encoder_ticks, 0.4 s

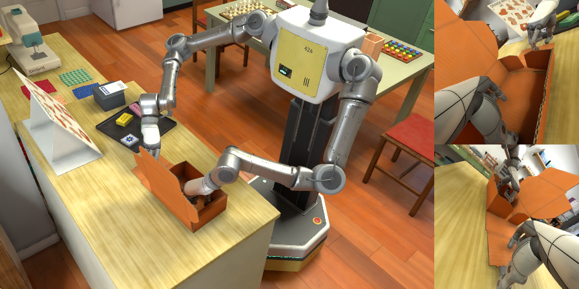R joints 36 58 -54 102 70 -35 -20, 644 -249 9, 18 5 -98, 49 86 13, 25, tips 15 22 122, 17 80 123, 7 47 80, -11 44 71. L joints 39 24 -45 94 39 -64 16, 666 33 18, -4 -5 -100, -76 65 0, 48, tips 12 -8 134, 16 -96 136, 7 -47 79, -11 -44 69. Torso joints 790. Camera 1231 710 1096, -52 -53 -67, -74 68 4
2458,2708,1436,3211,2841,1645,1825,25,15,22,122,17,80,123,7,47,80,-11,44,71,2495,2326,1534,3112,2496,1318,2233,48,12,-8,134,16,-96,136,7,-47,79,-11,-44,69,790

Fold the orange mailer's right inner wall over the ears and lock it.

2459,2694,1433,3205,2826,1642,1835,26,15,22,123,16,80,123,7,47,81,-11,44,71,2484,2323,1529,3099,2493,1335,2225,56,11,-1,134,16,-101,135,7,-47,78,-11,-44,69,789
